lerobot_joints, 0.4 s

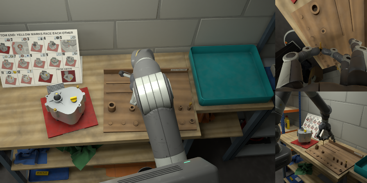R joints -19 33 -23 104 4 53 9, 600 13 176, 1 1 -100, 81 -59 0, 3, tips 0 -16 158, 30 96 176, 0 11 160, -30 97 176. Torso joints 866. Base. Camera -160 240 1441, 52 -15 -84, -21 -98 4
{"j1.pos": -19.4, "j2.pos": 32.8, "j3.pos": -23.1, "j4.pos": 104.3, "j5.pos": 3.9, "j6.pos": 53.5, "j7.pos": 9.2, "grip.pos": 2, "thumb_x.pos": 0.0, "thumb_y.pos": -15.6, "thumb_z.pos": 157.9, "index_x.pos": 30.3, "index_y.pos": 95.8, "index_z.pos": 176.1, "middle_x.pos": 0.0, "middle_y.pos": 11.1, "middle_z.pos": 160.3, "ring_x.pos": -30.3, "ring_y.pos": 96.9, "ring_z.pos": 175.8, "t1.pos": 865.8, "forward.pos": 0.0, "left.pos": 0.0, "turn_left.pos": 0.0}

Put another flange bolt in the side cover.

{"j1.pos": -31.1, "j2.pos": 32.7, "j3.pos": -23.7, "j4.pos": 98.9, "j5.pos": 1.1, "j6.pos": 59.7, "j7.pos": 18.6, "grip.pos": 0, "thumb_x.pos": 0.0, "thumb_y.pos": -10.8, "thumb_z.pos": 154.8, "index_x.pos": 30.3, "index_y.pos": 96.1, "index_z.pos": 176.0, "middle_x.pos": 0.0, "middle_y.pos": 3.7, "middle_z.pos": 156.4, "ring_x.pos": -30.3, "ring_y.pos": 97.3, "ring_z.pos": 175.7, "t1.pos": 864.2, "forward.pos": 0.0, "left.pos": 0.0, "turn_left.pos": 0.0}
